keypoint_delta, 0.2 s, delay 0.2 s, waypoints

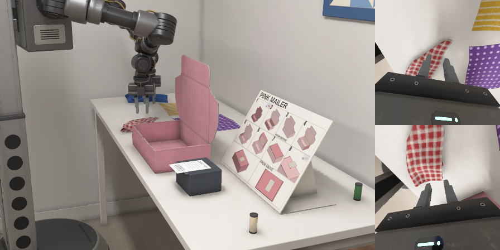R -195 537 1991, 0 100 2, 100 0 1, 31. L -178 538 2164, 1 100 -2, 100 -1 1, 31. Base. Camera 1412, 0 29 96, 100 -1 0

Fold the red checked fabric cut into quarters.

R496520500501500506499500486 L529520514497500494499500514 B500500500
